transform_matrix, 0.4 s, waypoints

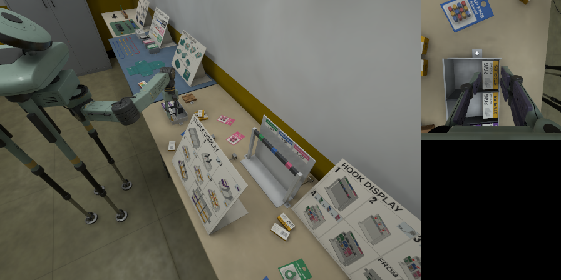R 681 52 53, -3 -27 -96, -93 -34 12, 40. Base. Camera 799 -942 847, 8 68 -73, 99 -13 -2
matrix: 0.364 -0.931 -0.027 0.681 -0.900 -0.344 -0.269 0.052 0.241 0.122 -0.963 0.053; gripper: 0.040
base: 0.000 0.000 0.000

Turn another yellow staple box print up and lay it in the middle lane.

matrix: 0.267 -0.963 0.049 0.680 -0.934 -0.271 -0.234 0.010 0.238 0.016 -0.971 0.106; gripper: 0.058
